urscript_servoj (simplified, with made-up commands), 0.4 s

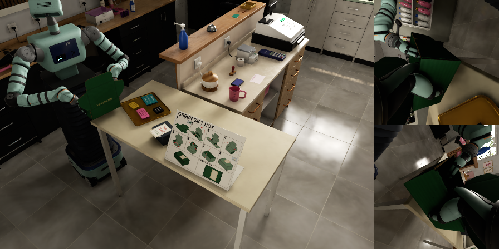R joints 40 49 -50 112 81 -63 -20, 430 -104 948, 34 -3 -94, 2 100 -2, 4, tips 13 31 104, 19 48 105, 3 48 105. L joints 19 36 -32 120 62 -73 -29, 419 107 942, 54 4 -84, -5 100 2, 5, tips 10 -32 104, 18 -49 105, 3 -50 105. Torso joints 343. Base. Camera 1967 -653 2113, -55 52 -65, 70 72 -2
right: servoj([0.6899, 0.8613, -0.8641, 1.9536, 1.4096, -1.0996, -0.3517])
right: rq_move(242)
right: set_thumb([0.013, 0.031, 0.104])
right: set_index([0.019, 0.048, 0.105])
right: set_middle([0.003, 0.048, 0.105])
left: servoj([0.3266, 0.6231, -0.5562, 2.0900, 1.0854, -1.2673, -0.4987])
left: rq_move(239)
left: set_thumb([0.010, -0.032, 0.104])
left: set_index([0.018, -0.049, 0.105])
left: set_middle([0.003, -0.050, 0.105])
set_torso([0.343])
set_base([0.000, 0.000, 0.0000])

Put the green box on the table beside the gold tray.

right: servoj([0.6902, 0.8626, -0.8640, 1.9531, 1.4123, -1.1000, -0.3533])
right: rq_move(255)
right: set_thumb([0.014, 0.049, 0.097])
right: set_index([0.017, 0.036, 0.100])
right: set_middle([0.004, 0.042, 0.103])
left: servoj([0.3268, 0.6226, -0.5568, 2.0905, 1.0838, -1.2684, -0.4983])
left: rq_move(255)
left: set_thumb([0.011, -0.044, 0.099])
left: set_index([0.017, -0.042, 0.102])
left: set_middle([0.004, -0.045, 0.103])
set_base([0.011, 0.060, -0.1109])
